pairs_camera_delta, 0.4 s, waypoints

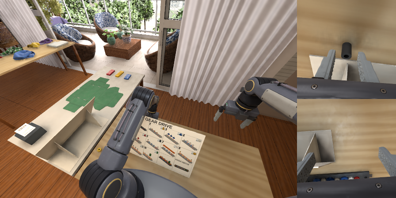R 401 115 557, 0 71 71, 94 25 -25, 110. L 10 211 899, -12 92 37, 96 21 -20, 38. Base. Camera 1597, 0 -71 -71

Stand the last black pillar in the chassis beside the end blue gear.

R: position x=+0 y=+0 z=+0 rotation rx=+0.1 ry=+0.0 rz=+0.0 | L: position x=+0 y=+7 z=+7 rotation rx=+0.1 ry=+0.0 rz=+0.0 | base forward=+0 left=+0 turn_left=+0.0
